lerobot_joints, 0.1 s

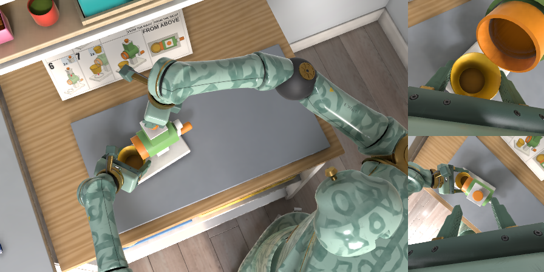R joints 120 -3 -75 49 134 -126 73, 585 26 1203, 23 12 -97, 42 -91 -1, 54. L joints 89 33 -89 68 137 -63 140, 625 105 925, 12 -68 -72, -98 -20 2, 76. Torso joints 288. Base. Camera 259 266 2292, 18 -23 -96, -79 -61 0
{"right_j1.pos": 120.0, "right_j2.pos": -2.7, "right_j3.pos": -74.5, "right_j4.pos": 48.8, "right_j5.pos": 133.8, "right_j6.pos": -125.5, "right_j7.pos": 72.8, "right_grip.pos": 49, "left_j1.pos": 88.9, "left_j2.pos": 33.2, "left_j3.pos": -88.9, "left_j4.pos": 68.4, "left_j5.pos": 137.0, "left_j6.pos": -63.5, "left_j7.pos": 140.1, "left_grip.pos": 69, "t1.pos": 288.0, "forward.pos": 0.0, "left.pos": 0.0, "turn_left.pos": 0.0}

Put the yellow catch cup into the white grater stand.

{"right_j1.pos": 120.0, "right_j2.pos": -2.8, "right_j3.pos": -74.5, "right_j4.pos": 48.6, "right_j5.pos": 133.8, "right_j6.pos": -125.6, "right_j7.pos": 72.7, "right_grip.pos": 49, "left_j1.pos": 88.6, "left_j2.pos": 33.0, "left_j3.pos": -88.8, "left_j4.pos": 68.0, "left_j5.pos": 137.3, "left_j6.pos": -63.7, "left_j7.pos": 139.9, "left_grip.pos": 68, "t1.pos": 287.8, "forward.pos": 0.0, "left.pos": -0.1, "turn_left.pos": 0.0}
